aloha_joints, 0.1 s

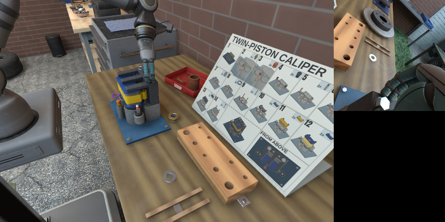R joints -26 36 -28 83 -17 83 122, 486 -48 174, 0 0 -100, -45 -89 0, 20, tips 13 25 104, 20 57 105, 5 57 105. Torso joints 592. Base. Camera 305 -563 457, 32 72 -62, 90 -43 -3
[-0.462, 0.623, -0.493, 1.442, -0.290, 1.455, 2.126, 0.24, 0.013, 0.025, 0.104, 0.020, 0.057, 0.105, 0.005, 0.057, 0.105, 0.592, 0.000, 0.000, 0.000]

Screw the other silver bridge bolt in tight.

[-0.462, 0.623, -0.494, 1.442, -0.289, 1.455, 2.127, 0.28, 0.013, 0.021, 0.105, 0.020, 0.057, 0.105, 0.005, 0.054, 0.105, 0.592, 0.000, 0.000, 0.000]
